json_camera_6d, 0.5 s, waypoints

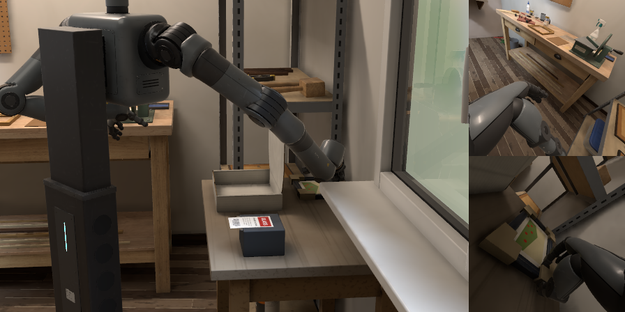R 337 117 2066, 27 87 41, 6 -44 89, 16, tips 15 22 123, 25 63 125, 6 45 63, -14 43 56. L -372 -105 2251, 52 51 68, 84 -17 -52, 96, tips 17 13 122, 29 -106 123, 6 -107 125, -18 -107 121. Base. Camera 699, 0 -96 -27
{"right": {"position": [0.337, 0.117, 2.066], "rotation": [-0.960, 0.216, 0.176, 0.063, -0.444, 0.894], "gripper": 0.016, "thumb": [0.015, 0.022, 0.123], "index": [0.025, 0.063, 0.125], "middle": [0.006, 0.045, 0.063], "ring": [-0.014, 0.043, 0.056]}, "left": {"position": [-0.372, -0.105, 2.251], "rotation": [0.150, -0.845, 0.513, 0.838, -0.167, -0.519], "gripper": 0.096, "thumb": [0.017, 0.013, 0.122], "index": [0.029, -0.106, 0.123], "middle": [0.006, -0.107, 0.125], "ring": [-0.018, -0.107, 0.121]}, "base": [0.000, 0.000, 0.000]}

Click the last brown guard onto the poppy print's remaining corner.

{"right": {"position": [0.337, 0.113, 2.065], "rotation": [-0.961, 0.216, 0.175, 0.063, -0.445, 0.894], "gripper": 0.027, "thumb": [0.016, 0.015, 0.123], "index": [0.026, 0.074, 0.125], "middle": [0.006, 0.044, 0.067], "ring": [-0.014, 0.042, 0.060]}, "left": {"position": [-0.371, -0.105, 2.251], "rotation": [0.150, -0.845, 0.513, 0.838, -0.166, -0.519], "gripper": 0.096, "thumb": [0.017, 0.013, 0.122], "index": [0.029, -0.106, 0.124], "middle": [0.006, -0.107, 0.125], "ring": [-0.018, -0.107, 0.121]}, "base": [0.000, 0.000, 0.000]}
